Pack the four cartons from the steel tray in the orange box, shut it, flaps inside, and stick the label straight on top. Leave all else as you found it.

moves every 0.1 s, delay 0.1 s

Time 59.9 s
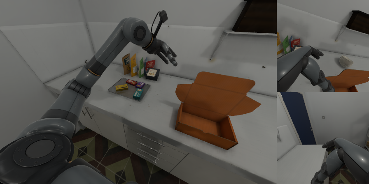C539 R634540229543566562586491450096t517487622i529606623m506607625r482607621e595576151 L544542359573564477478491403096t517513622i529394623m506393625r487458586e435565329 E524540

Lr500501492
Lr500499495
Lr500499496
L502498498499500498500
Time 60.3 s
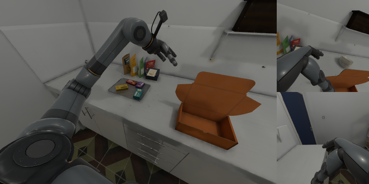C539 R634540229543566562586491450096t517487622i529606623m506607625r482607621e595576151 L544542359573564477478491403096t517513622i529394623m506393625r487460569e435565329 E524540

L505496495496500495500e500500500
L508493492493501492500e500499500
L511489489490501489500e500499500
L513485487487501485500e498502499
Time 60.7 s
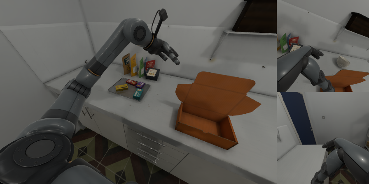C539 R634540229543566562586491450096t517487622i529606623m506607625r482607621e595575151 L547539356578555472476485404096t517513622i529394623m506393625r487460567e435565329 E524540

L515481484483501482500e497502499
L515477483478501479500e498504499
L513471483473502476500e499503499
L511468485468502475500e498503499
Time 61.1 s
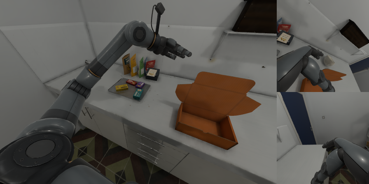C539 R634540229543566562586491450096t517487622i529606623m506607625r482607621e595576151 L554529349589521460468466411096t517513622i529394623m506393625r487460567e435565329 E524540

L507464489463502473500e498503499
L503462495458502472500e499503499
L498461504453502472500e497505498
L493464515448502471500e497505498
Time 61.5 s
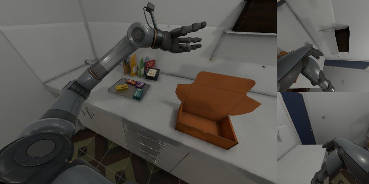C539 R634540229543566562586491450096t517487622i529606623m506607625r482607621e595575151 L557511345584461463446439442096t517513622i529394623m506393625r487460567e434566328 E524540

L489469526443503470500e499504499
L485478538440503470500e499504499
L482490549437502470500
L480504558435501470500
